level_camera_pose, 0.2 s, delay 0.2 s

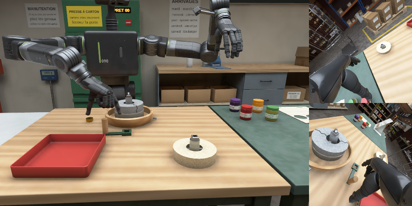R -190 233 708, 0 100 0, 100 0 5, 71, tips 15 -11 123, 16 105 124, 6 44 78, -10 41 66, -21 39 59. L 268 28 808, 0 100 0, -11 0 99, 96, tips 15 12 123, 21 -106 124, 4 -106 125, -13 -107 122, -28 -104 102. Camera 326, 0 27 96, 100 0 0
R452558427500600500600500505071t500500500i500500500m500500500r500500500l500500500 L567507452500600500489500599096t500500500i500500500m500500500r500500500l500500500

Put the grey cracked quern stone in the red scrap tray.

R453557428500600500600500504064t500507501i500492502m500500497r500499501l500499501
